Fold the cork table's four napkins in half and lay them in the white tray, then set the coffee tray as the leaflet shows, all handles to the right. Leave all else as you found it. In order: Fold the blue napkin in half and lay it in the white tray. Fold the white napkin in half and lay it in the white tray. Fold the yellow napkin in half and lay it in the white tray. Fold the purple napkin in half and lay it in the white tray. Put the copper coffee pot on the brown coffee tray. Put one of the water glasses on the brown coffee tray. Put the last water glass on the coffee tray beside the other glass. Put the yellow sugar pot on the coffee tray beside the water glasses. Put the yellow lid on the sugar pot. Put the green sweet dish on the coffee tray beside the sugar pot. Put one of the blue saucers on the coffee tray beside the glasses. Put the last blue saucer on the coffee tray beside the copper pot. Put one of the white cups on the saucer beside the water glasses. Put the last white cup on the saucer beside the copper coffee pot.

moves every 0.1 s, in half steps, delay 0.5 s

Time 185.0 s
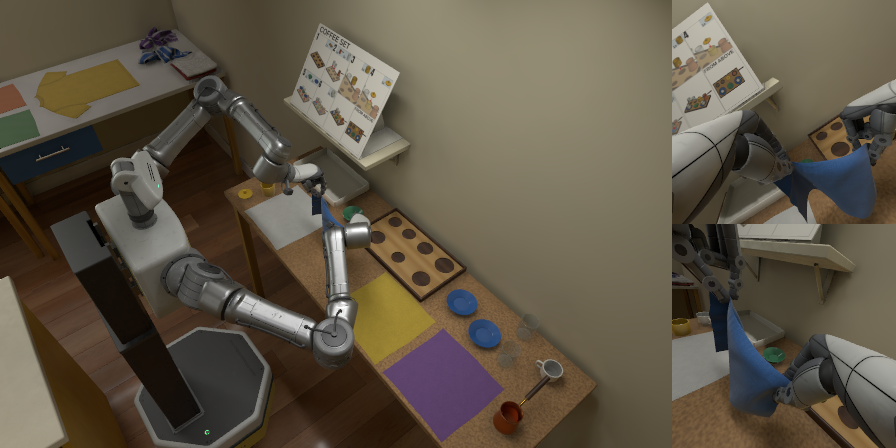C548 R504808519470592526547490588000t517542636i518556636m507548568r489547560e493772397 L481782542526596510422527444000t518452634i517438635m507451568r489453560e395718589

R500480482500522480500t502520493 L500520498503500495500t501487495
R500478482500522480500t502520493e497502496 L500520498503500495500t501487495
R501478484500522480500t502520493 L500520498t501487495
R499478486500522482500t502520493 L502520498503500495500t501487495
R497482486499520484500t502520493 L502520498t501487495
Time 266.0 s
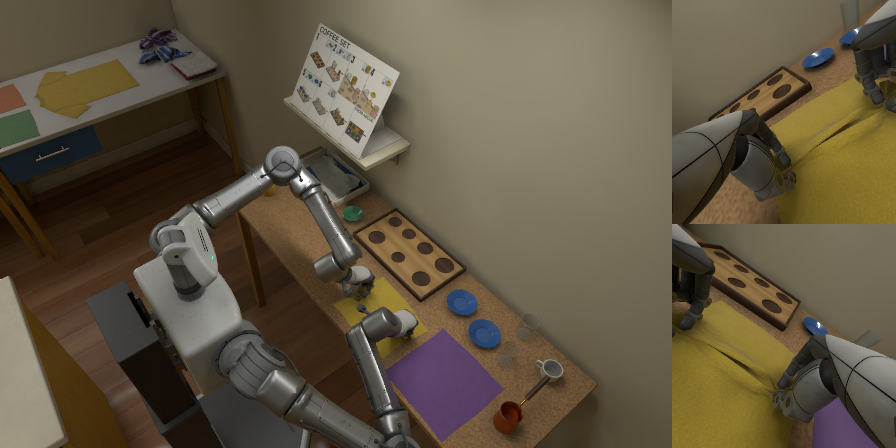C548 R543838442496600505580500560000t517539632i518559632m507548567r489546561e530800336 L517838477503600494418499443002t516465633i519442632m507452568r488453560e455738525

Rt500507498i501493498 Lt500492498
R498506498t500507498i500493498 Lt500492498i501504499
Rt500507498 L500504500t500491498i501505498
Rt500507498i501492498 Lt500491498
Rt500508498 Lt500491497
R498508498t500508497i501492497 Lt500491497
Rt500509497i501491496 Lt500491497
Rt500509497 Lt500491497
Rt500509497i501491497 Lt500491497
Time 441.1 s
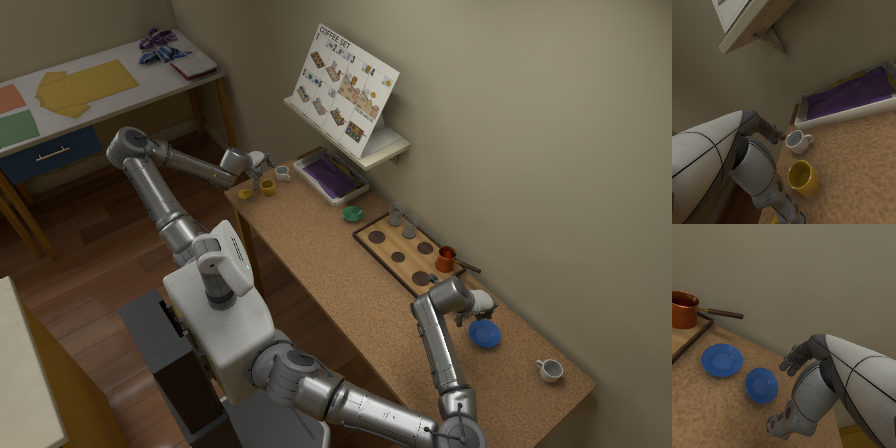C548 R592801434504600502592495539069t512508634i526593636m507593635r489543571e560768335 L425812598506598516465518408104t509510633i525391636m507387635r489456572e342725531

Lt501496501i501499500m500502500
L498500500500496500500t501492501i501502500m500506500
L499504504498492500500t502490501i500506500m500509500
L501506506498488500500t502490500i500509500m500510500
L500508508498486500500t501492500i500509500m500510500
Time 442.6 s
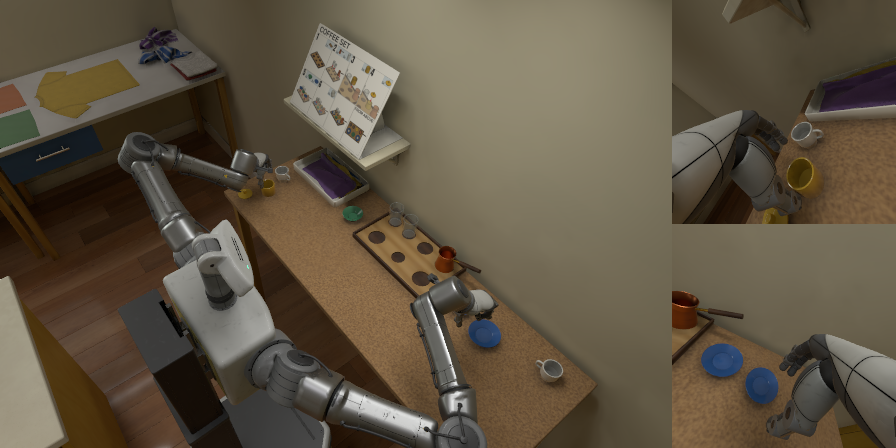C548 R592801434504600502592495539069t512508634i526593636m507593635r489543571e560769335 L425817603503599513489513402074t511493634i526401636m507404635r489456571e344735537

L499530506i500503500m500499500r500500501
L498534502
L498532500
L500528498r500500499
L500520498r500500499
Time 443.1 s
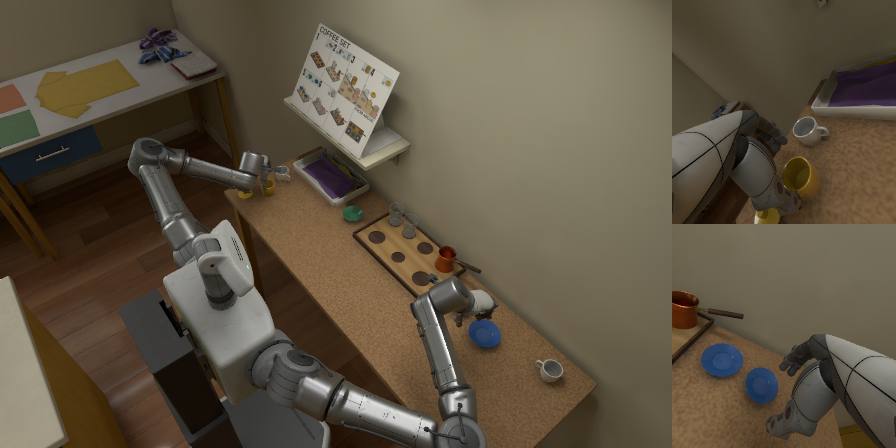C548 R592801434504600502592495539069t512508634i526593636m507593635r489543571e560769335 L425822605500599511503511401071t512491634i526402636m507406635r489456571e347744542

L499514496
hold
hold
hold
hold
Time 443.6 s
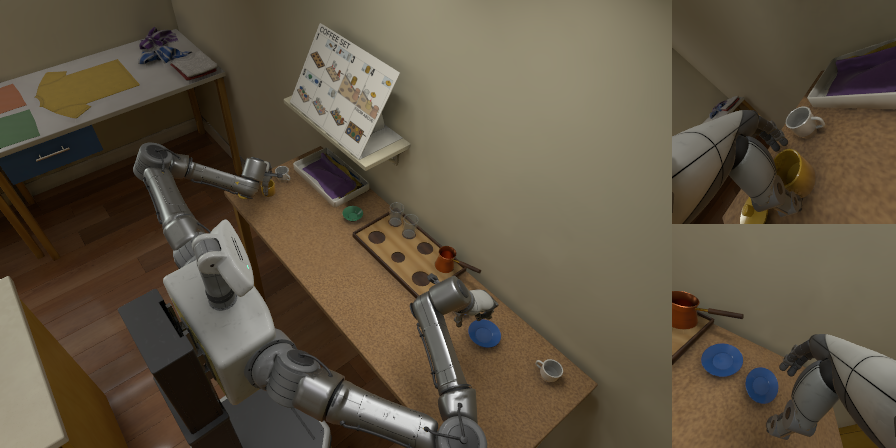C548 R592801434504600502592495539069t512508634i526593636m507593635r489543571e560768335 L425831606500599510505510401074t511494634i526404636m507404635r489456571e348750545

L500498498
hold
L502498498
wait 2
Lt500502500i500498500
Lt500498500i500502500m500504500
Lm500505500
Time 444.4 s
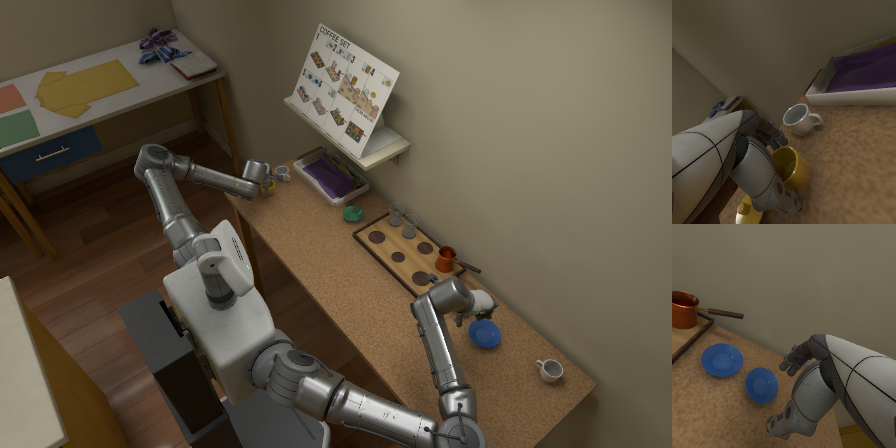C548 R592801434504600502592495539069t512508634i526593636m507593635r489543571e560769335 L425832606500599511505511401074t511494634i526404636m507404635r489456571e348752545

Lm500505500
Lt500497500i500503500m500505500
Li500503500m500505500
Lt500497500i500503500m500505500
Lt500497500i500503500m500505500
Lt501497500i500504500m500505500
Lt501497500i500504500m500505500
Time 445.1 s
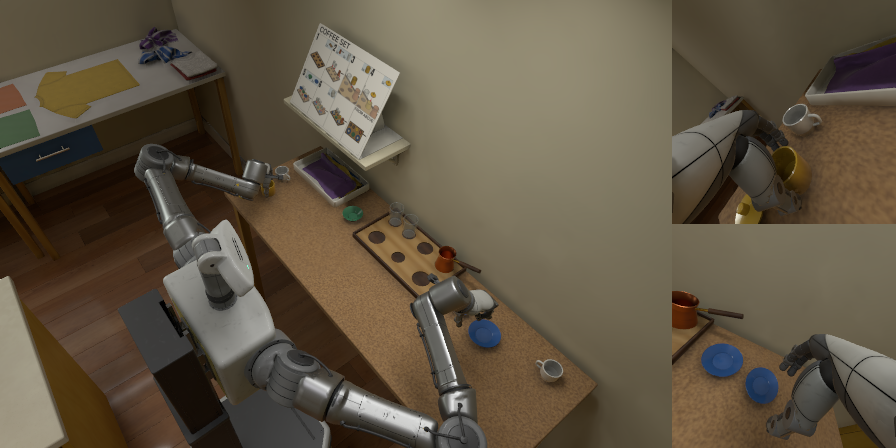C548 R592801434504600502592495539069t512508634i526593636m507593635r489543571e560769335 L426833606500599511505511401069t511493634i525406636m507409635r489456571e349752545

Lt501496500i500504500m500505500
Lt500501500i500505500m500501500
Li500505500
Li500506500
Li500506500
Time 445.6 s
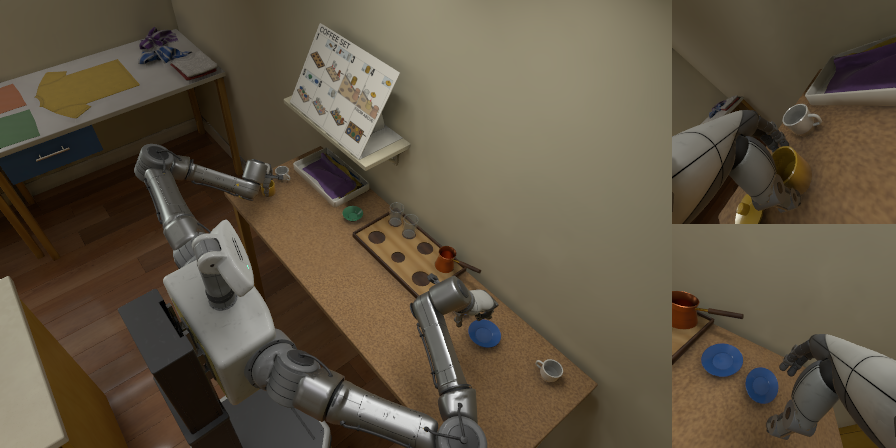C548 R592801434504600502592495539069t512508634i526593636m507593635r489543571e560769335 L426833606500599511505511401058t512489634i525411636m507417636r489456571e349752545

Li500506500
Lt500498499i500502499m500502499
Lt501491499i500503499m500504499r500500499
Lt501485499i499505499m500506499r500500497
Lt501484499i499508499m500507499r500500497
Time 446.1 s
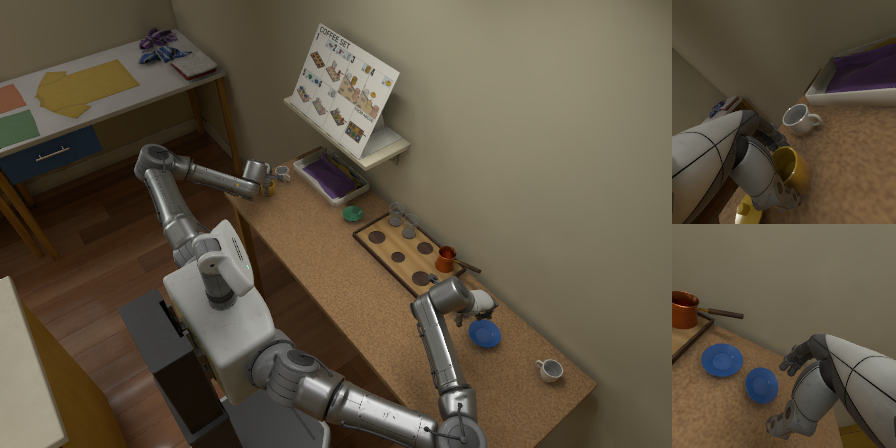C548 R592801434504600502592495539069t512508634i526593636m507593635r489543571e560769335 L426832606500599511505511401055t512489634i525418636m507419636r489456571e349752545

Lt501485499m500507498r500500497
Lt501484498i499510498m500509497r500500497
Lt501484498r500500497
Lt501484498m499508498r500500497
Lt501483498r500499497
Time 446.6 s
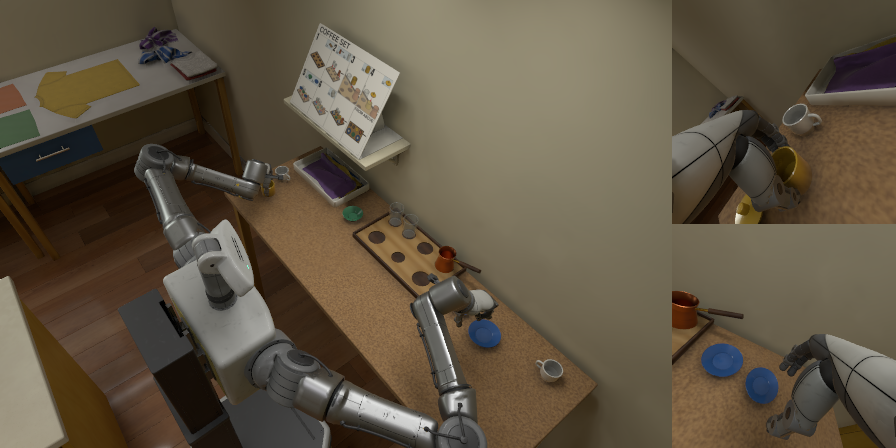C548 R592801434504600502592495539069t512508634i526593636m507593635r489543571e560769335 L426833606500599511505511401050t512487634i526422636m507421635r489456569e349752545

Lt501483498r500499497
L498486498t501483498m500508498
L498470498t501483498r500499498
L501450496t501483498
L505432493t501483498r500499499
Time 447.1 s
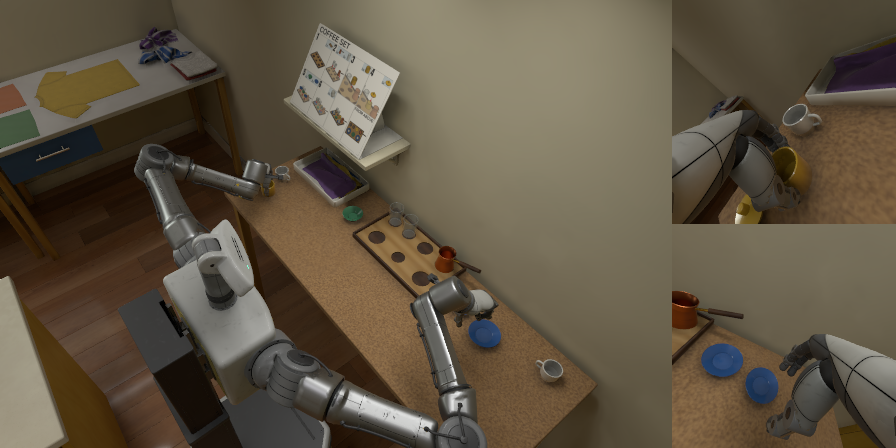C548 R592801434504600502592495539069t512508634i526593636m507593635r489543571e560768335 L426833606500599511505511401049t512487634i526423636m507421635r489456564e349752545

L516432489500504500500t501483498r500499499
L535448481500510500500t501483498
L550466474502518500500t501483498
L561484468500526502500t500483498
L570492462500530500500t500483498
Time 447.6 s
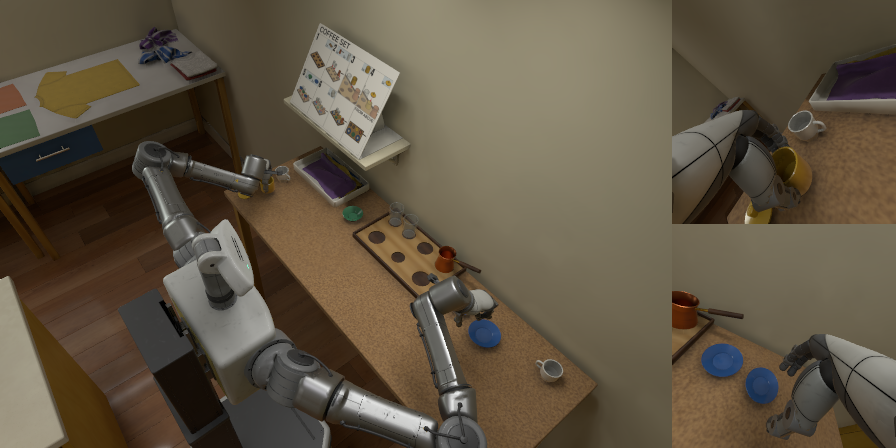C548 R592801434504600502592495539069t512508634i526593636m507593635r489543571e560768335 L426825606500599511505511401049t512487634i526423636m507421635r489455561e348748544

L574498459500530500500t500483498
L577498458502530500500t500483498
L577498458502530498500t500483498
L577498456500530498500t500483498
L577498456500530500500t500483498i499508498e539534523
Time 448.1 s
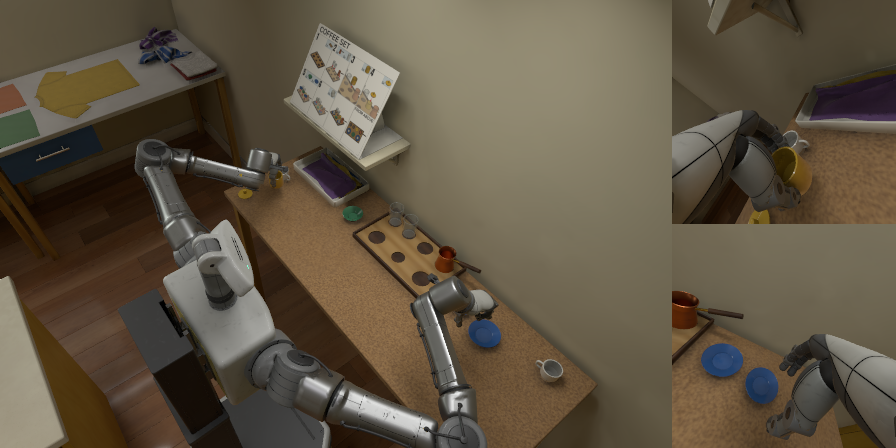C548 R592801434504600502592495539069t512508634i526593636m507593635r489543571e560769335 L438816600501599511489511401049t512487634i526423636m507421635r489454560e349747545

L577498458500530500500t500483498e543538524
L577496458500530498500t500483498e547538519
L575498457500528498500t500483499e551536521
L574500453502526500500t500483499e552536518
L572498449502518500500t500483498
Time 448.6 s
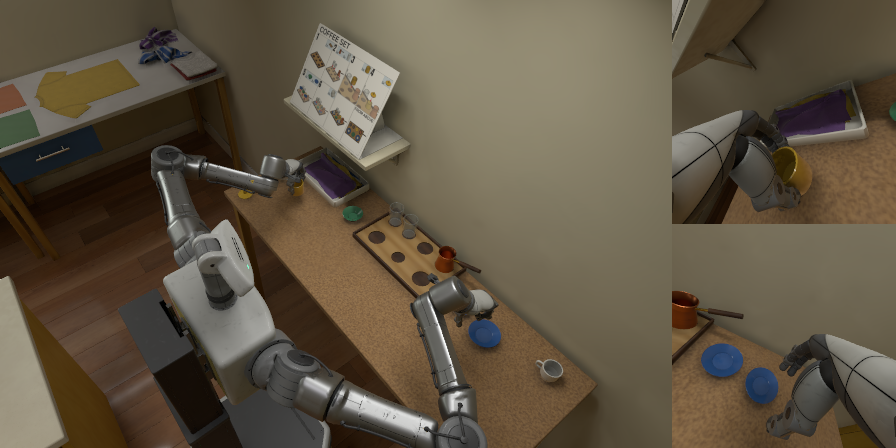C548 R592801434504600502592495539069t512508634i526593636m507593635r489543571e560768335 L459816589504599511462512408049t512487634i526423635m507421635r489454560e357757550

L569498444500508498500t500483498i499508499
L566498442t500483498
L566498440498502498500t500483498
L565498438t500483498
L563500439500502500500t500483498
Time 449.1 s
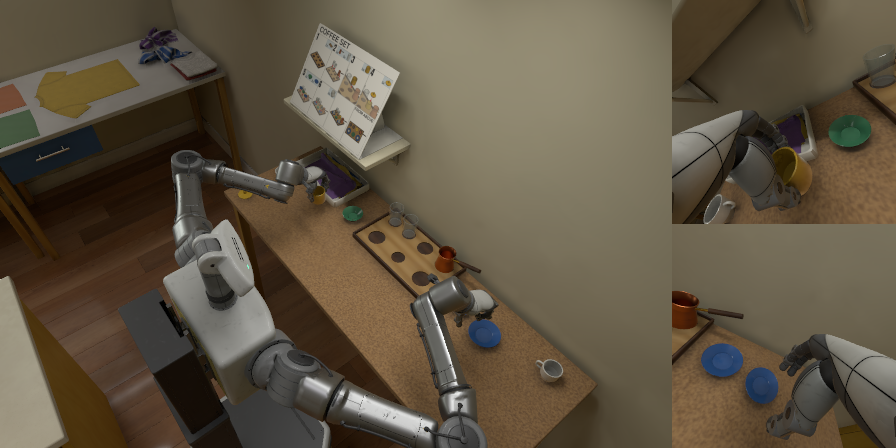C548 R592801434504600502592495539069t512508634i526593636m507593635r489543571e560769335 L480816577506599511440512421049t512487634i526423635m507422635r489454560e370767556

L565500438t500483498e592522500
L566498440t500483498
L564498441t500483498
L564500441t500483498
L564498441500502500500t500483498
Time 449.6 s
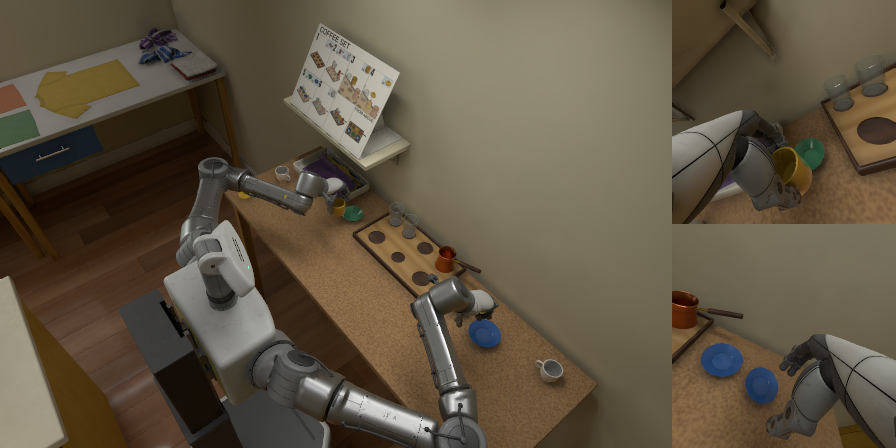C548 R592801434504600502592495539069t512508634i526593636m507593635r489543571e560769335 L499816561507599509438512422049t512487634i526423636m507421635r489454560e390777559

L564500441t500483498
L563500439t500483498e587508475
L563498439500502500500t500483498e586504471
L564498441t500483498e583504467
L564500441t499483498e583504464
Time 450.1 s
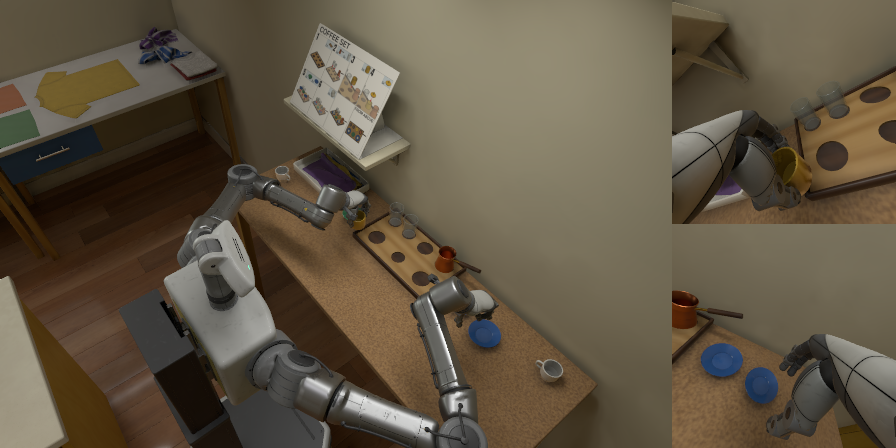C548 R592801434504600502592495539069t512508634i526593636m507593635r489543571e560769335 L517817545507599509438512423049t512487634i526423636m507421635r489454560e414783557

L564498443t499483498
L565498445t499483498
L571502458498498500500t499483498
L579502478498492498500t499483498
L580504505500484498500t499483498e568488450
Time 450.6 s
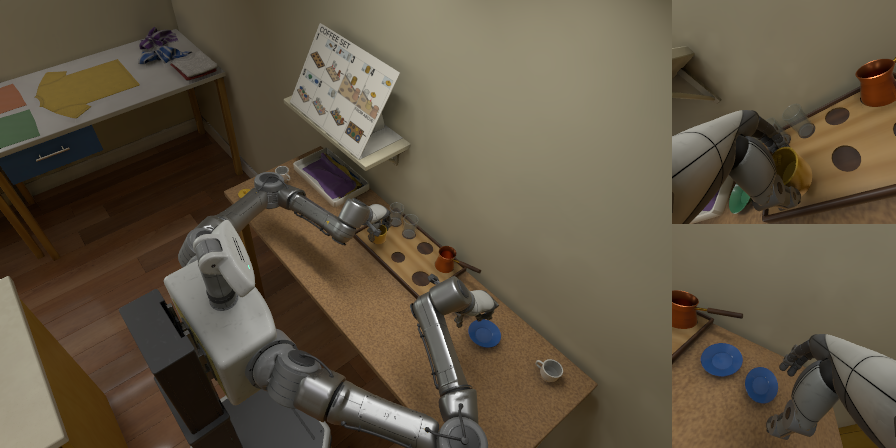C548 R592801434504600502592495539069t512508634i526593636m507593635r489543571e560768334 L535817528506599509436511424049t512487634i526423636m507421635r489454560e437786550

L576506526502480498500t499483498e562486451
L573506539501478496500t499483498e559488450
L570510545501474496500t499483498e558488444
L557518540501478496500t499483498
L540528529502488498500t499483498
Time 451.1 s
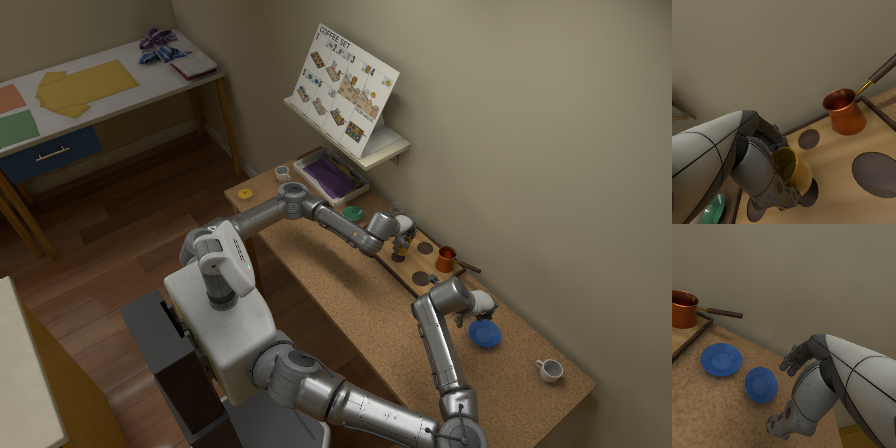C548 R592801434504600502592495539069t512508634i526593636m507593635r489543571e560768335 L555818517505600508440510421049t512487634i526423636m507421635r489454560e457786538

L522534518t499483498
L506530509t499483498
L497520505t499483498
L494508503t499483498
Lt499483498
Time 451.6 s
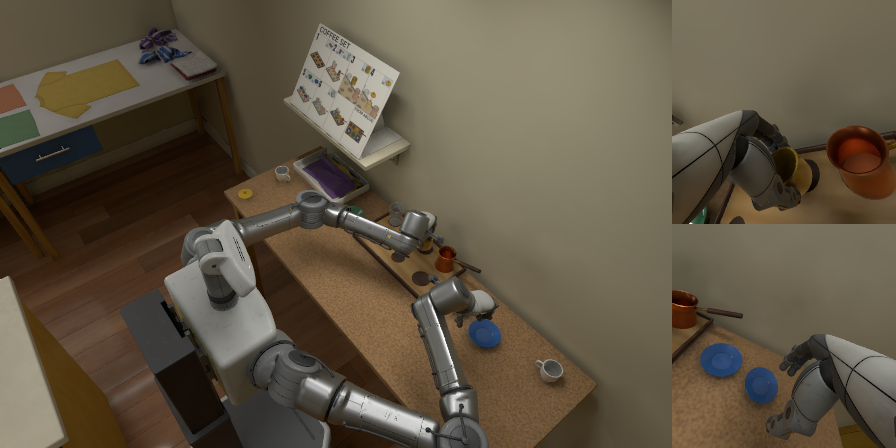C548 R592801434504600502592495539069t512508634i526593636m507593635r489543571e560768335 L574823527504600509457510410049t512487634i526423636m507421635r489454560e473782523

Lt499483498
Lt499483498
Lt499483498
Lt499483498
L494498501t499483498
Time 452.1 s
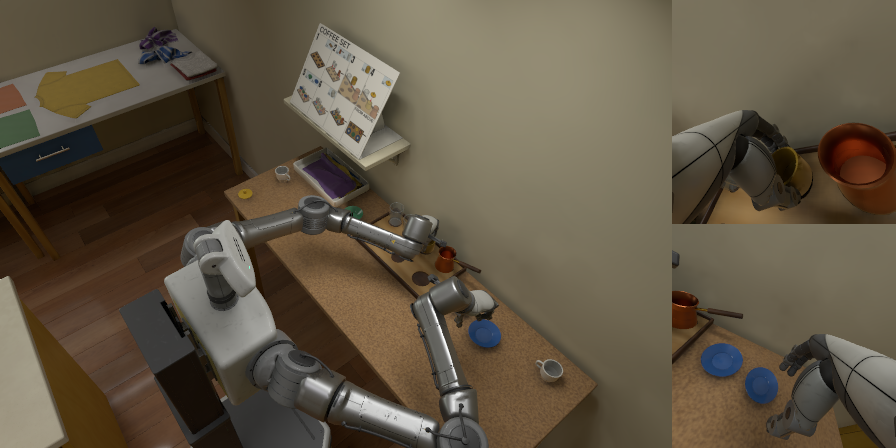C548 R592801434504600502592495539069t512508634i526593636m507593635r489543571e560768335 L576829528504599510457511410049t512487634i526423636m507421635r489454560e475785520

Lt499483498
Lt499483498
Lt499483498
Lt499483498
Lt499483498
L496498501t498483498
L494502501t498483498
Lt498483498
L494502501t498483498
L496502501t498483498
L496502499t498483498
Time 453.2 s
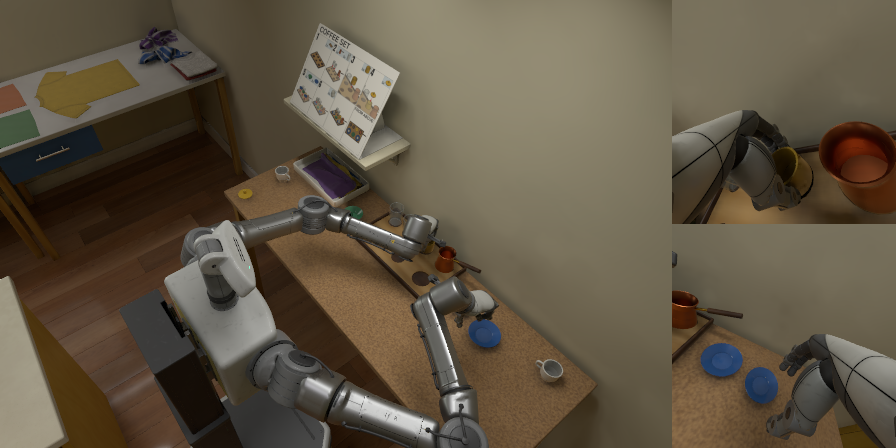C548 R592801434504600502592495539069t512508634i526593636m507593635r489543571e560768335 L576829529504599510457511410049t512487634i526423636m507421635r489454560e474785520

L498502498t498483498
L496502501t498483498
L496500501t498483498
Lt498483498
Lt498483498
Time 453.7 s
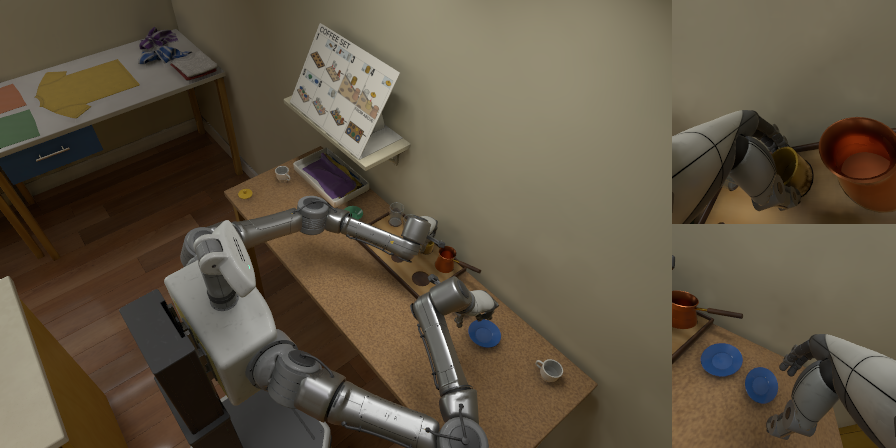C548 R592801434504600502592495539069t512508634i526593636m507593635r489543571e560768335 L575830529504599510457511410049t512487634i526423636m507421635r489454560e474786521

Lt498483498
Lt499488499i499506499m500506499
L496498499t500497500i500502500m500502500
L495498497t500501500i500499500m500499500
L495498495
Li500499500
L495498497t500501500m500499500
L495498495t499503500i500497500m500497500
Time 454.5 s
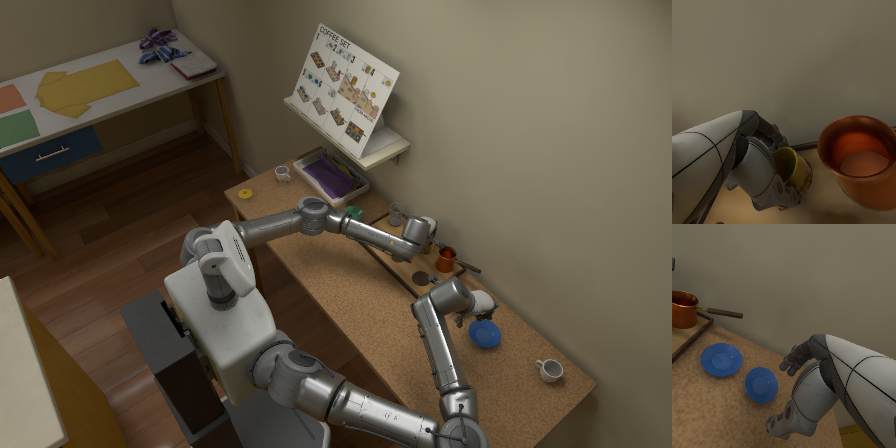C548 R592801434504600502592495539069t512508634i526593636m507593635r489543571e560768335 L575831529504599510457511410050t512488634i526423636m507421636r489454560e474787520

Lt499506499i499491499m500491499r500501504
Lt499506500i499485499m500487499r500501506
L496498501t500502500i500489499m500491499r500501506
Lt500499500i500496500m500498500r500501506
L496494501t500497500i500501500r500501505
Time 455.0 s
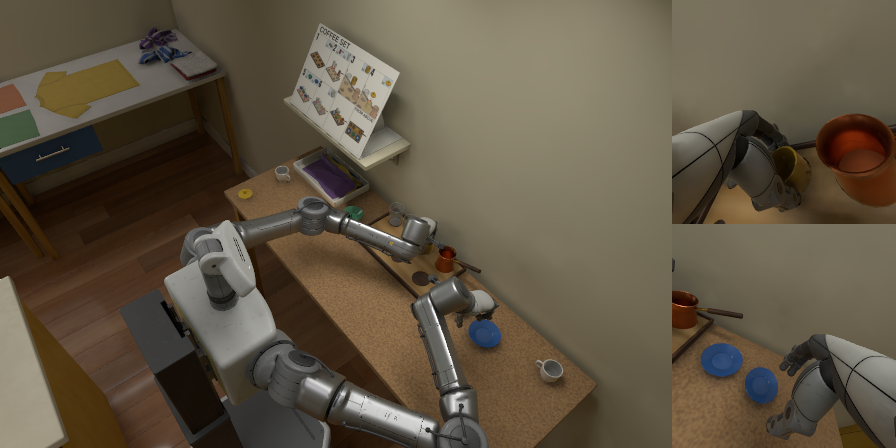C548 R592801434504600502592495539069t512508634i526593636m507593635r489543571e560768335 L575831528504599510457511410054t512489634i526420636m507418636r489454560e474787521

L496476501t500497500i500502500r500501504
L494458499
L480444492500502500500e495470517
L462440481500506500500t500499500
L439456471498516500500
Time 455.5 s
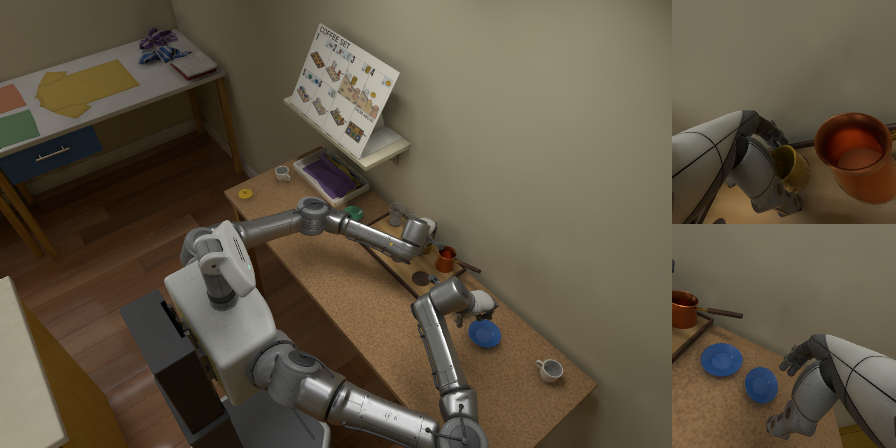C548 R592801434504600502592495539069t512508634i526593636m507593635r489543571e560768334 L575831528504599510457511410071t511494634i525406635m507407635r489456569e474787521

L419476463498526500500
L406486465498528500500
L402490476498524502500e428512557
L402494501498516502500e425508553
L403496527498510502500e419504553
